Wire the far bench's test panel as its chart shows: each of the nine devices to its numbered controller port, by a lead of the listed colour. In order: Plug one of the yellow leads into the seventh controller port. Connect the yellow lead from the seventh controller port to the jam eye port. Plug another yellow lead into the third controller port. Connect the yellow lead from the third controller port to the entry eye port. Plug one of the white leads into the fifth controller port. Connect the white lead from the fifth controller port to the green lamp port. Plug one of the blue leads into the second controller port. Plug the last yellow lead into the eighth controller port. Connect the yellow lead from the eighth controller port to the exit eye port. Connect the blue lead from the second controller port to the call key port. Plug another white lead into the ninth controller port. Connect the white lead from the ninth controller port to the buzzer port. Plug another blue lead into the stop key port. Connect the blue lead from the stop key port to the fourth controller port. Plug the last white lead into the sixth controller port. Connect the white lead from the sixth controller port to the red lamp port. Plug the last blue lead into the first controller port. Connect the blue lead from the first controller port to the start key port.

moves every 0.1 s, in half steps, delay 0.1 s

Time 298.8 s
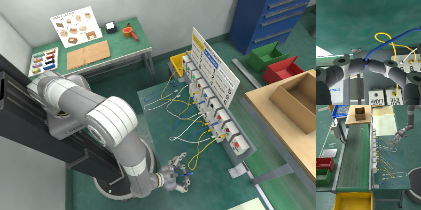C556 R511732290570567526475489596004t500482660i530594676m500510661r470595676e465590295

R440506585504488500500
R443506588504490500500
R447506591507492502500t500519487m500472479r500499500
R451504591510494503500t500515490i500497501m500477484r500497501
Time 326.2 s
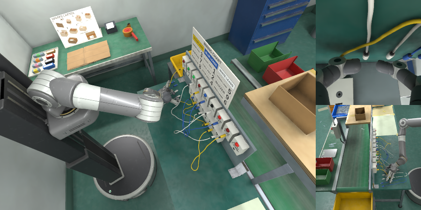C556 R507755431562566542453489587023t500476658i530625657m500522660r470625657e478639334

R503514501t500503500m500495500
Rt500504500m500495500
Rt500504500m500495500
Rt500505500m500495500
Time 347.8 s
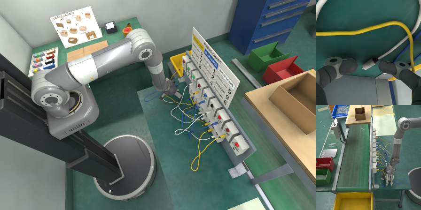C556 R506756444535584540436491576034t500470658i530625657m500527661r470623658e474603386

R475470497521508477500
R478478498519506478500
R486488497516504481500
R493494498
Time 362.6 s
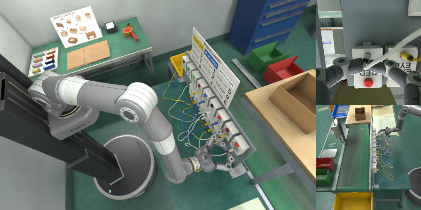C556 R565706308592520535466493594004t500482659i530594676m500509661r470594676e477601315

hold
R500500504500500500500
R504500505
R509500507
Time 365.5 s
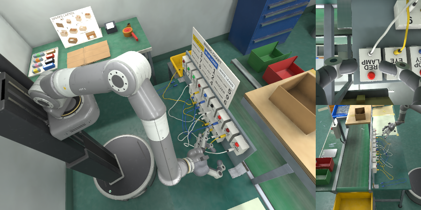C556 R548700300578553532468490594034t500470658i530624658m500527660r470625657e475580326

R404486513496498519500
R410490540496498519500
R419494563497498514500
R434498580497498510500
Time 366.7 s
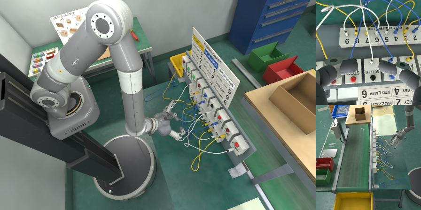C556 R509698347568566531469489594033t500470658i530624658m500527660r470625657e466559355

R465502599
R465502599e481496569
R465502601
R465502601
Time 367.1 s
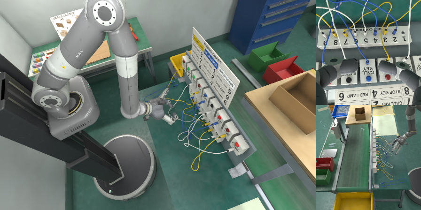C556 R501699369568567531468489594033t500470658i530624658m500527660r470625657e462557368

R467502598
R467502598
R465504599
R467506598500498500500
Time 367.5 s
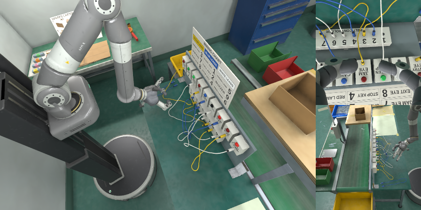C556 R493699391568566531468489594033t500471658i530624658m500527660r470625657e455556384

R468508597
R469512599500496500500
R470514601500494500500
R471516599500494500500e468512546
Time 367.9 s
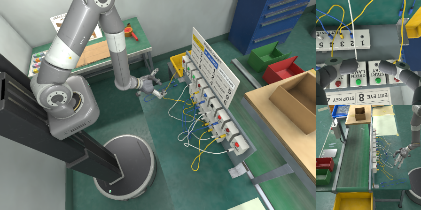C556 R486702413567566532466489593033t500471658i530624658m500527660r470625657e446557398

R470518597500492500500
R472518596500492500500
R473518598500492500500
R473520598501492502500
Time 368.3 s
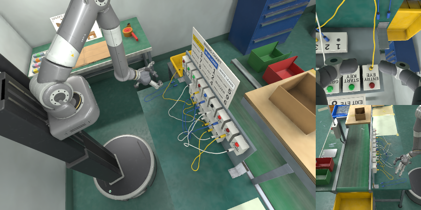C556 R480706436566566536461489592033t500471658i530624658m500527660r470625657e438561409

R477526597501494502500e479528536
R493542588500494500500e491544538
R508558578e502562538
R525572561e516576532
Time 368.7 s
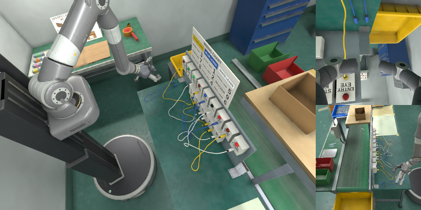C556 R477714456564566538457489590033t500471658i530624658m500527660r470625657e433568418

R539582541503498501500e526584524
R549586527e532588516
R551586521500498500500e531590509
R551582515
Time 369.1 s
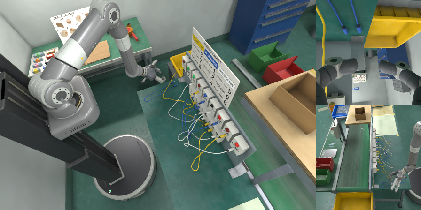C556 R484730465564566539457489590033t500471658i530624658m500527660r470625657e437586425

R548574509
R541558506
R530540501
R516520498
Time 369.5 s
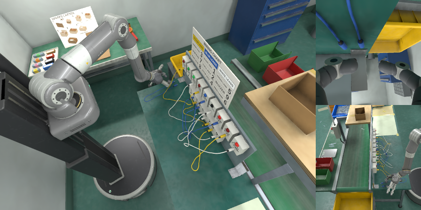C556 R495747469564566539456489589033t500471658i530624658m500527660r470625657e442603426

R506506498
hold
hold
R509502484
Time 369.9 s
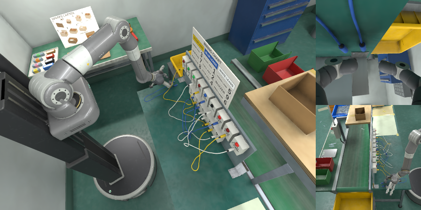C556 R496749469564566539456489589033t500471658i530624658m500527660r470625657e443606425

R516504468
R520506458500498500500e533504475
R520508458
R516508468
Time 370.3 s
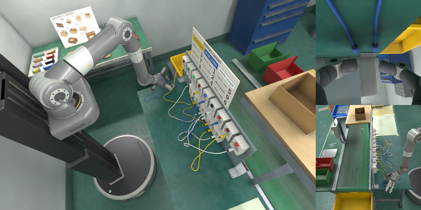C556 R500750461563566540456489589033t500471658i530624658m500527660r470625657e447606422

R511506479
hold
R503502497
hold
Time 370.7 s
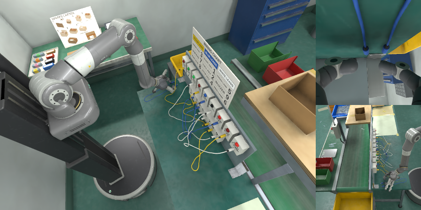C556 R502751458563566540455489589033t500471658i530624658m500527660r470625657e450607419

R500500500
R500500500t500504500m500496500
R505512502
R510524505t500504500m500495500
R513530506t500503500m500495500
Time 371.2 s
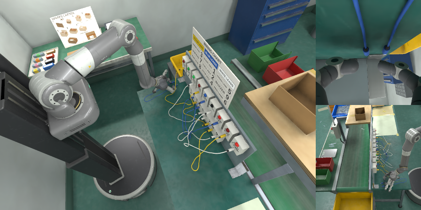C556 R502752458563566540456489589029t500473658i530624658m500525660r470625657e450609419

R512530504t500503500
R508520503t500503500m500496501
R503512501t500504500m500496501
R500506500m500495500
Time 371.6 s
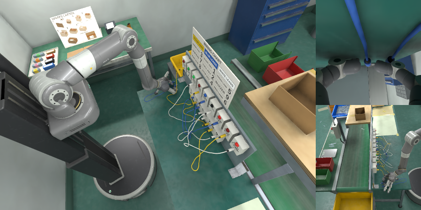C556 R505758459563566540456489589021t500476658i530624658m500520660r470625657e450615419

Rt500503500m500495500
Rt500504500m500494500
Rm500495500
Rt500504500m500495500
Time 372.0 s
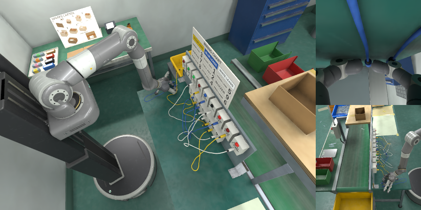C556 R505759459564566540456490589012t500479658i530624658m500515660r470625657e450615420

Rt500504500m500494499
Rt500504500m500495500
Rt500502499m500495497r500499501
R498496501t500510495i500497502m500484490r500494505
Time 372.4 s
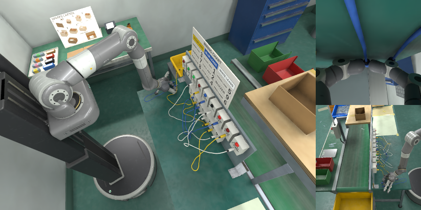C556 R505759459564566540456490589005t500482658i530624658m500511661r470625657e450615420

R496486501t500516490i500494505m500474481r500493506
R490474508t500517489i500490508m500473480r500493506
R479466517t500515491i500491507m500478485r500492506
R463460531t500512493i500491506m500482489r500492506
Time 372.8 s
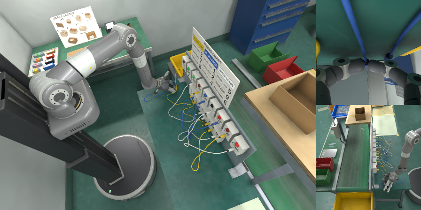C556 R504756460563566540455489589005t500482659i530615665m500510661r470619662e450612420

R453460539t500511494m500485492r500492506e473460519
R467474525t500512493i500498501m500483490r500492505e483474511
R491492505t500511494m500485491r500492505e493494505
Rr500492505e500500500
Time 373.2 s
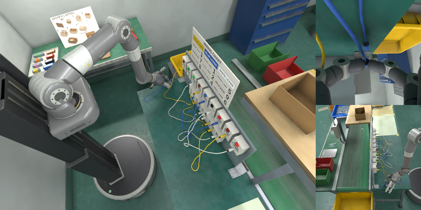C556 R495748466563566540456489589004t500482659i530602674m500509661r470610669e445605424

R500500500r500492505
hold
R496496500r500497502
R478486493501500497500
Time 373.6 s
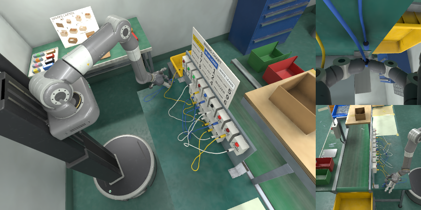C556 R495748466563566540456489589004t500482660i530602674m500509661r470600674e445605424

R455470489502500495500
R435458482501502491500t500512493i500506496m500483490r500501499
R427448472498506488500t500514492m500480488r500502499
R434446456493512488500t500515490m500478485r500501499
